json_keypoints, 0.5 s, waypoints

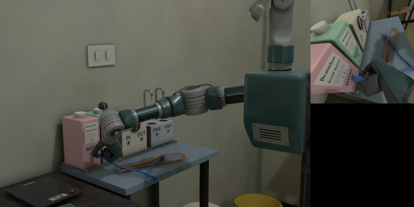R 678 147 65, 75 15 -64, -11 -93 -35, 8, tips 14 31 124, 15 65 125, 7 43 70, -10 40 64, -21 39 58. Base. Camera -349 1140 511, 60 -78 -18, -80 -60 -1
{"arm": {"points": [587.9, 128.6, 142.0, 679.3, 160.1, 69.6, 676.2, 133.8, 59.7], "thumb": [14.5, 30.9, 124.0], "index": [15.2, 64.9, 125.4], "middle": [6.6, 43.4, 69.9], "ring": [-10.3, 40.5, 63.7], "little": [-21.3, 39.3, 57.6]}, "base": [0.0, 0.0, 0.000]}

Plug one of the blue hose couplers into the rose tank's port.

{"arm": {"points": [574.1, 122.5, 141.2, 662.7, 157.9, 67.3, 660.8, 132.9, 57.9], "thumb": [15.3, 31.7, 124.4], "index": [15.3, 62.4, 125.4], "middle": [6.6, 43.5, 74.5], "ring": [-10.4, 40.6, 64.9], "little": [-20.5, 38.8, 60.5]}, "base": [-0.1, 0.0, 0.000]}
